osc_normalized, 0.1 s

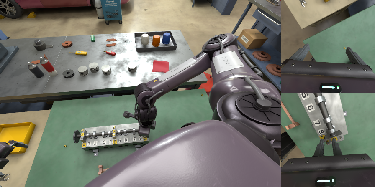R 288 -199 139, 0 0 -100, 70 -72 0, 23. L 505 338 186, 17 0 -99, 49 -87 9, 110. Base. Head -36 54. Camera 114 -44 791, 47 -35 -81, -59 -81 0

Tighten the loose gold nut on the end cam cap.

[0.000, 0.000, 0.000, 0.000, 0.000, 0.000, 0.59, 0.000, 0.000, 0.000, 0.000, 0.000, 0.000, -1.00, 0.000, 0.000, 0.000, 0.000, 0.000]
